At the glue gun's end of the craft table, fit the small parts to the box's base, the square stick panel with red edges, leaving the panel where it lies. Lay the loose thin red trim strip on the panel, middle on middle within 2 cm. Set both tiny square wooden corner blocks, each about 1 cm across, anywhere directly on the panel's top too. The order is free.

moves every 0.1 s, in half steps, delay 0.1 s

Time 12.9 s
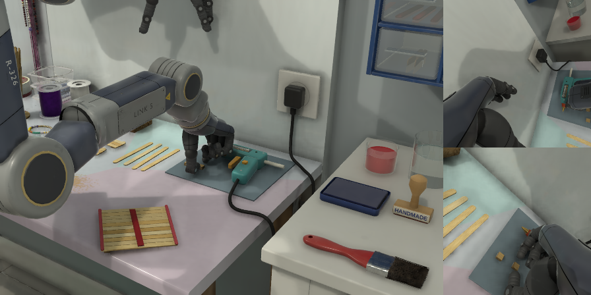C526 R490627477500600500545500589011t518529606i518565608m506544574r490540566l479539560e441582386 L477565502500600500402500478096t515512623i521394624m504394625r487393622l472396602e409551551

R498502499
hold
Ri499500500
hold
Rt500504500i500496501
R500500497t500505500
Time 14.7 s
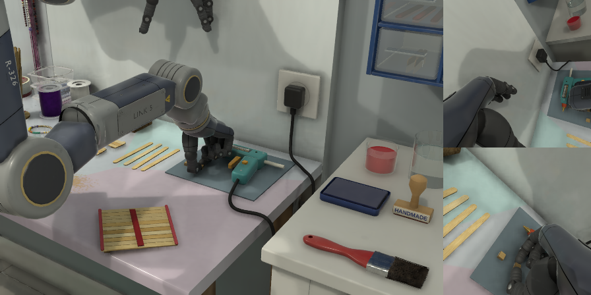C526 R490626477500600500545500589000t517535606i519556607m507544571r490540563l479539557e441582386 L477565502500600500402500478096t515512623i521394624m504394625r487393622l472396602e409551551

R500474497m500500497l500501498
R498472499t501502499m500500497r500501498l500501498e511498496
R500474497
R498484499
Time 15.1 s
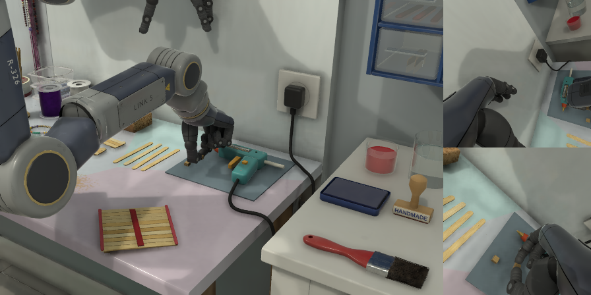C526 R490621477500600500545500589000t518535606i519556608m507544567r490540560l479540554e442581386 L477565502500600500402500478096t515512623i521394624m504394625r487393622l472396602e409551551

R498494499t500503499m500500499r500501499
hold
hold
R492492481
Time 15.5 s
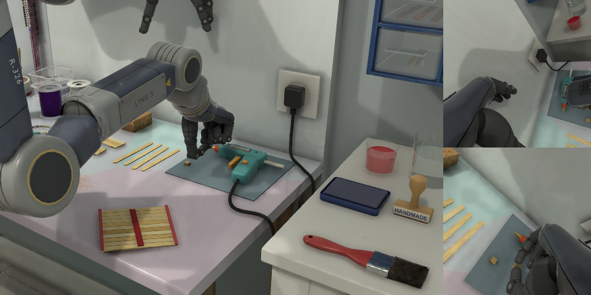C526 R490620477500600500545500589000t518535606i519556608m507544566r490541560l479540554e443581386 L477565502500600500402500478096t515512623i521394624m504394625r487393622l472396602e409551551

R485488463
R476486446
R470486434
R465488423
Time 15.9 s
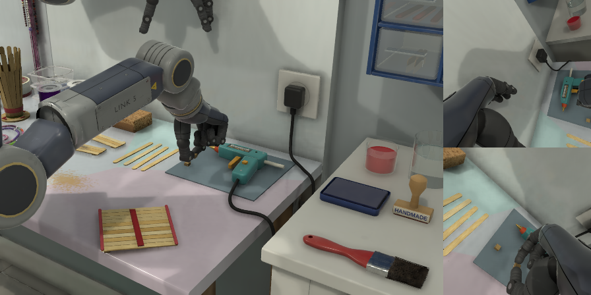C526 R485617467500600500545500589000t518535606i519556608m507544566r490541560l479540554e428583384 L477565502500600500402500478096t515512623i521394624m504394625r487393622l472396602e409551551

R463492414
R461500410
R461508410
R465520418
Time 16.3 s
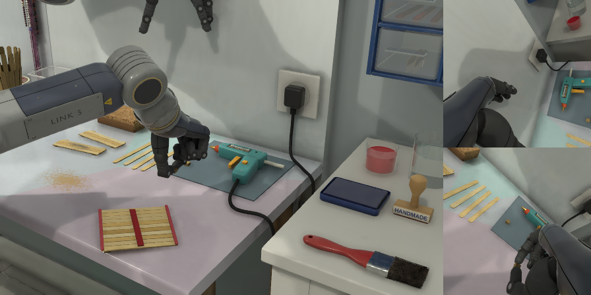C526 R477617448500600501545499589000t518535606i519556608m507544566r490541560l479540554e401579388 L477565502500600500402500478096t515512623i521394624m504394625r487393622l472396602e409551551

R469530429
R477534447
R484532468
R492526484
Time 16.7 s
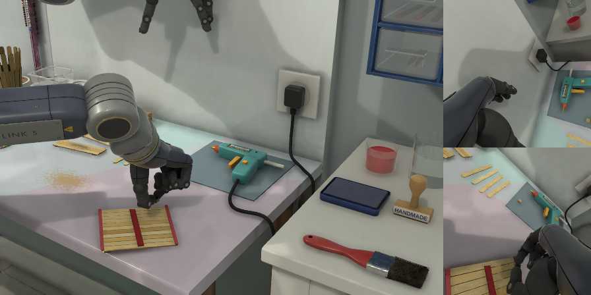C526 R472624437500600500545500589000t518535606i519556608m507544566r490541560l479540554e390574390 L477565502500600500402500478096t515512623i521394624m504394625r487393622l472396602e409551551

R496522492
R498516496
R497510498
R497504498
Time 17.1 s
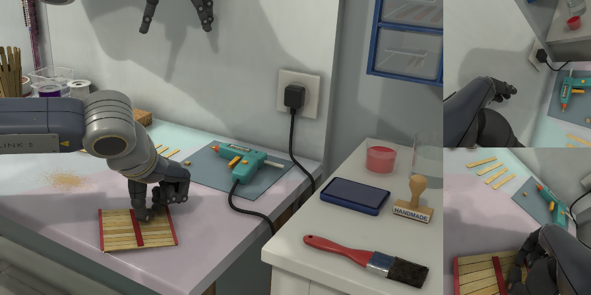C526 R472627436500600500545500589000t518535606i519556608m507544566r490541560l479540554e390574390 L477565502500600500402500478096t515512623i521394624m504394625r487393622l472396602e409551551

R498502499
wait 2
R498500499t500502500
R498498499t500501500i500499500
Rt500499500i500501500
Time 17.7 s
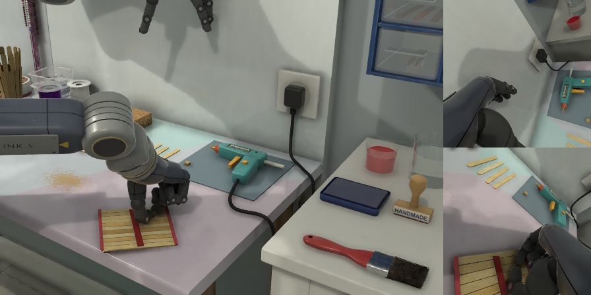C526 R472627436500600500545500589000t517535606i519556608m507544566r490541560l479540554e390574390 L477565502500600500402500478096t515512623i521394624m504394625r487393622l472396602e409551551

R500496497t500498500i500502500
R500492497t500496500i499504500
R500486500t500495501i499505500
R500476507t500496500i499507500m500500504r500500502l500500502
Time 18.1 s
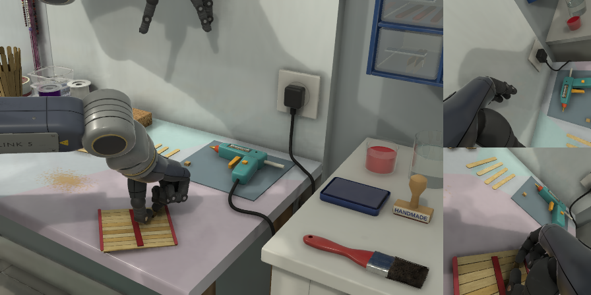C526 R472626436500600500545500589006t517531606i518560608m507544566r490541560l479540554e390574390 L477565502500600500402500478096t515512623i521394624m504394625r487393622l472396602e409551551

R503466520500502500500m500500506r500500503l500498503
R510464540r500500504
R514468561m500500504l501499503
R518476579
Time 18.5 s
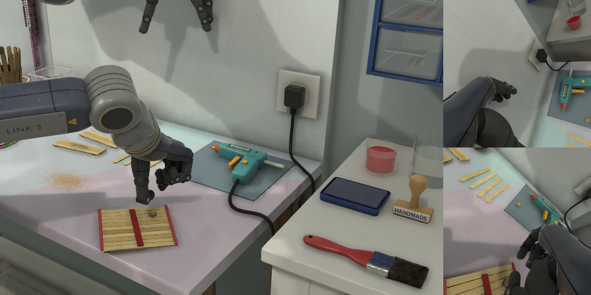C526 R474619444500600500546500589010t517529606i518565608m507544572r490541563l479538557e396577388 L477565502500600500402500478096t515512623i521394624m504394625r487393622l472396602e409551551

R522484590r500500502
R521494594503502500500l500500501
R521500594m499500501
R519506590r500499501
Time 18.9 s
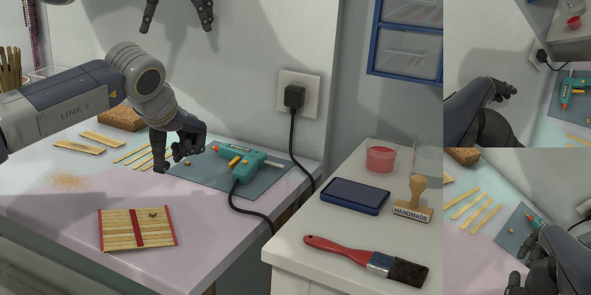C526 R479617465500600500547500588010t517529606i517565608m507544574r490541565l479538559e419583384 L477565502500600500402500478096t515512623i521394624m504394625r487393622l472396602e409551551

R517510581500502500500
R514510564
R510508546e567488508
R503504522e532492504
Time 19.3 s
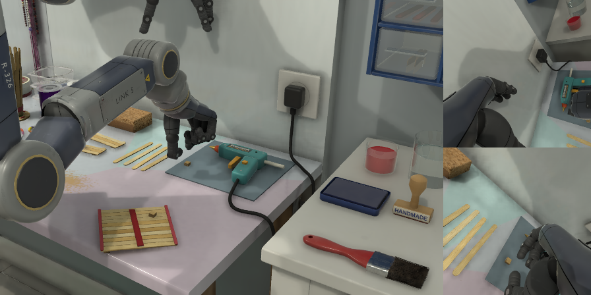C526 R482620479500600499547501588010t517529606i518565608m506544574r490540566l479538559e442581385 L477565502500600500402500478096t515512623i521394624m504394625r487393622l472396602e409551551

R499500504503500500500e507498500
R498498499
hold
R500500500
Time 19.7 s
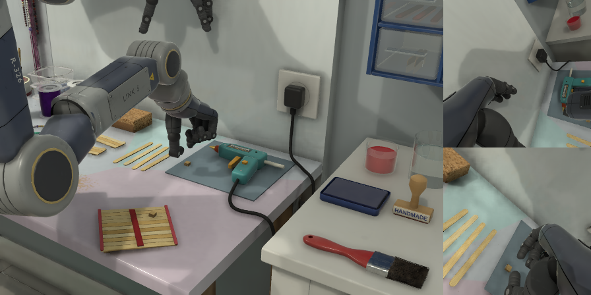C526 R482620480500600500547500588010t517529606i518565608m506544574r490540566l479538559e443581385 L477565502500600500402500478096t515512623i521394624m504394625r487393622l472396602e409551551

R502510501500502500500
R502518501500504500500
R502524501500506500500
R500526500501508498500
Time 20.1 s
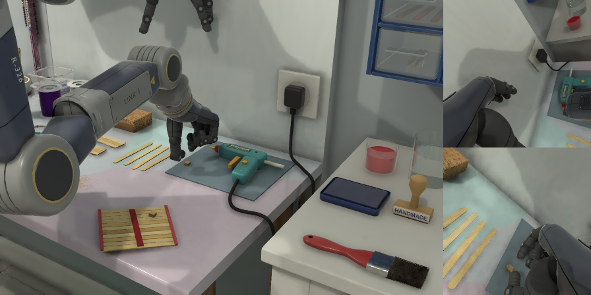C526 R483623480500600500550500587010t517529606i518565608m506544574r490540566l479538559e443581385 L477565502500600500402500478096t515512623i521394624m504394625r487393622l472396602e409551551

R498522499501508498500
R498516499500506500500
R500510497
R500506497
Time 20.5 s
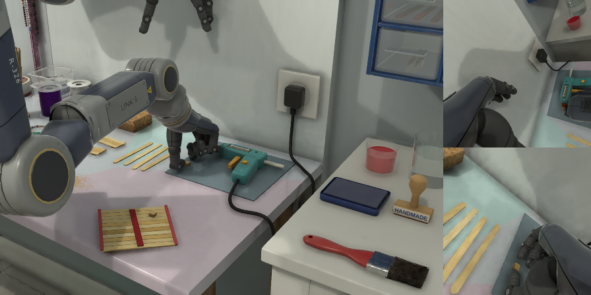C526 R483627480500600500553500585010t517529606i518565608m506544574r490540566l479538559e442581385 L477565502500600500402500478096t515512623i521394624m504394625r487393622l472396602e409551551

R498504499
hold
hold
Rt500504500i500497500
Rt500505500i500496500
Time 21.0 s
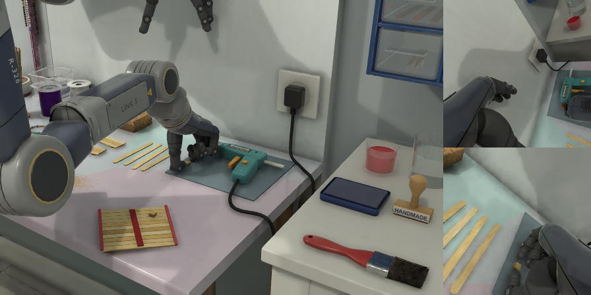C526 R483628481500600500553500585009t517529606i518564607m506544574r490540566l479538559e441581385 L477565502500600500402500478096t515512623i521394624m504394625r487393622l472396602e409551551

hold
Ri500496500
Rt500502500i500496500
Ri500496500
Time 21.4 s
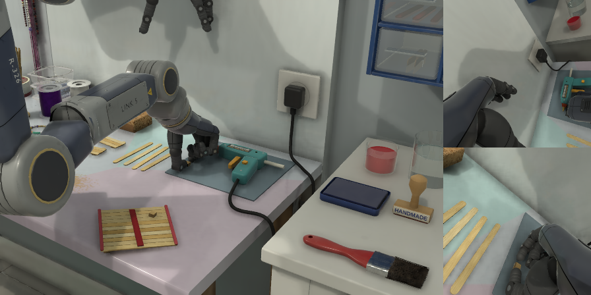C526 R483628481500600500553500585003t517534606i518561607m506544574r490540566l479538559e441581385 L477565502500600500402500478096t515512623i521394624m504394625r487393622l472396602e409551551

Rt500497500i500495500
hold
Ri500495500
Ri500495500
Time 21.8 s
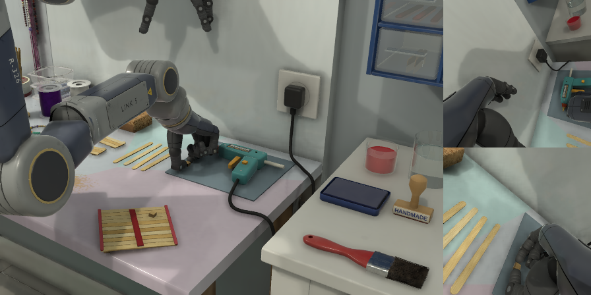C526 R483628481500600500553500585004t517531606i518557608m506544574r490540566l479538559e441581385 L477565502500600500402500478096t515512623i521394624m504394625r487393622l472396602e409551551

hold
Ri500495500
Rt500502499i500499499l500501500
Rt501504499i501497498m500500497r500500498l500501498
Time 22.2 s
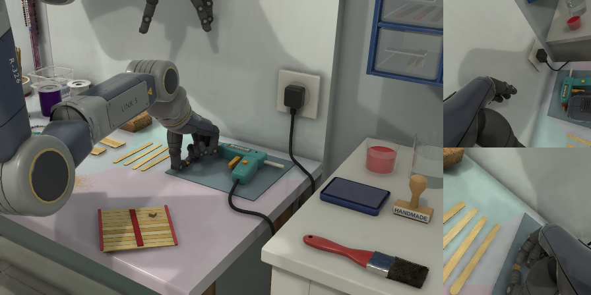C526 R483627481500600500553500585002t517531606i519554608m506543574r490540566l479539559e442581385 L477565502500600500402500478096t515512623i521394624m504394625r487393622l472396602e409551551

R498500496r500500497
R500492497m500500497l501500497
R498484499t500502499m500500497r500500497l501500498
R498478499m500500497r500500497l500500498
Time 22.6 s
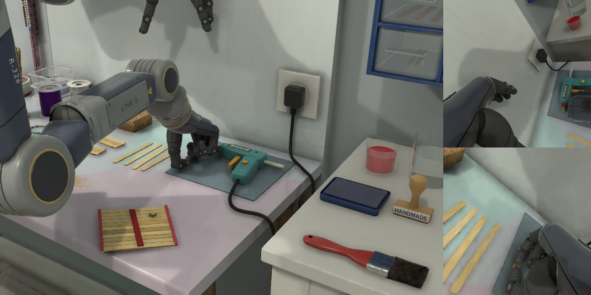C526 R483626481500600500553500585000t518534606i519555608m506544570r491540563l479539556e442581385 L477565502500600500402500478096t515512623i521394624m504394625r487393622l472396602e409551551

R500476497m500500497l500501498
R501472498m500500497r499501498
R498474499
R498484499
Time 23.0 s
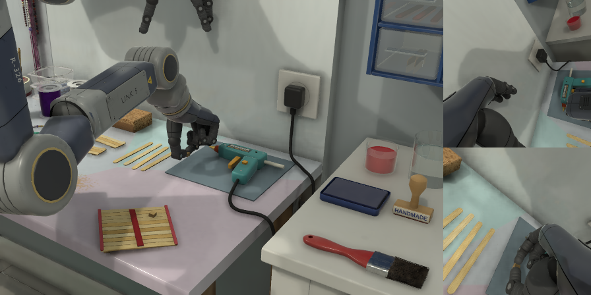C526 R483621480500600500553500585000t518534606i519555608m506544567r490541560l479540554e443581386 L477565502500600500402500478096t515512623i521394624m504394625r487393622l472396602e409551551

R498494499
hold
hold
R491494483
R482490464
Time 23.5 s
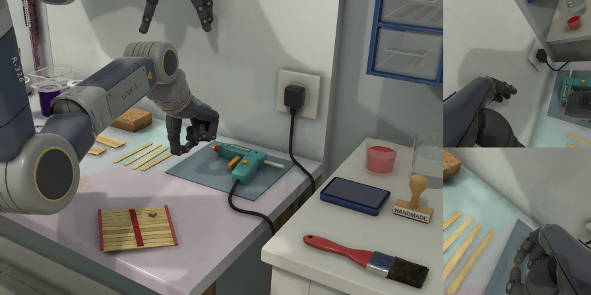C526 R483620479500600500553500585000t518534606i519555608m506544566r490541560l479540554e441581385 L477565502500600500402500478096t515512623i521394624m504394625r487393622l472396602e409551551

R473486449
R467486437
R463486427
R459488421500500500500
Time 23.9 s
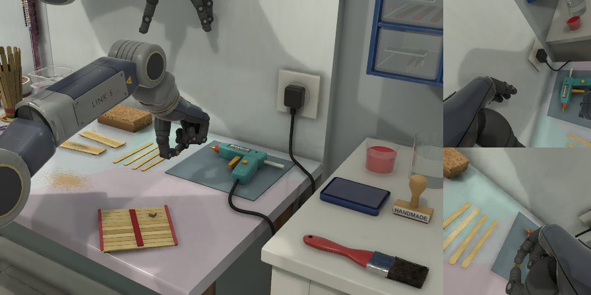C526 R477617469500600500553500585000t518534606i519555608m506544566r490541560l479540554e417582384 L477565502500600500402500478096t515512623i521394624m504394625r487393622l472396602e409551551

R456492416
R455498413
R457504414
R457510417
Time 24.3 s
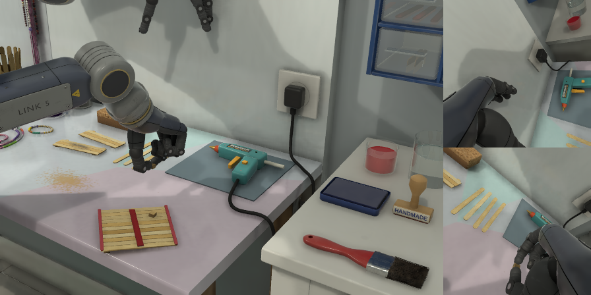C526 R468616451500600501554499584000t518534606i519555608m506544566r490541560l479540554e389573386 L477565502500600500402500478096t515512623i521394624m504394625r487393622l472396602e409551551

R461520422
R465528431
R475530451
R483528469
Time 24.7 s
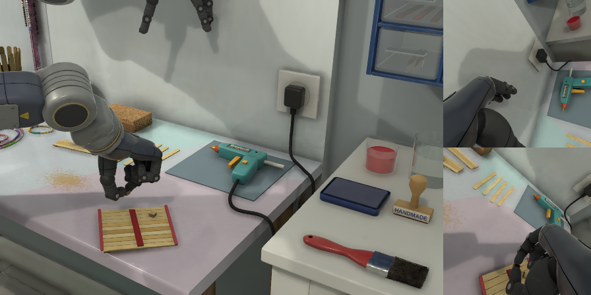C526 R460620435500600501553499585000t518534606i519555608m506544566r490541560l479540554e377565383 L477565502500600500402500478096t515512623i521394624m504394625r487393622l472396602e409551551

R491526483
R494520491
R498514496
R498510499
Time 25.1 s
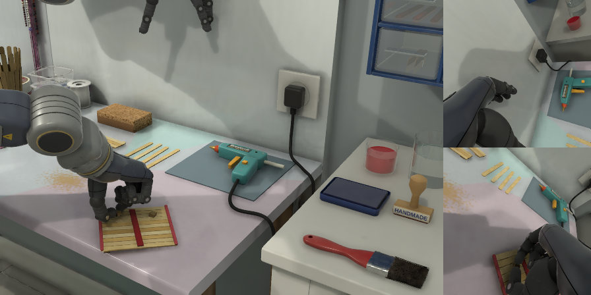C526 R458626432500600500553500585000t518534606i519555608m506544566r490541560l479540554e376564382 L477565502500600500402500478096t515512623i521394624m504394625r487393622l472396602e409551551

R498506499
R498502499
hold
Rt498501499r500501499l500500499
